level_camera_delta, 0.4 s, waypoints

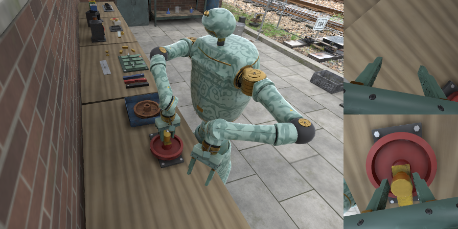R 6 740 742, 0 100 1, -91 0 -42, 47. L 133 710 493, -26 90 -35, -80 0 60, 72. Base. Camera 842, 2 63 78, 100 -4 0

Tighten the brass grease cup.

R500500500500398499500 L500500500 B500500500
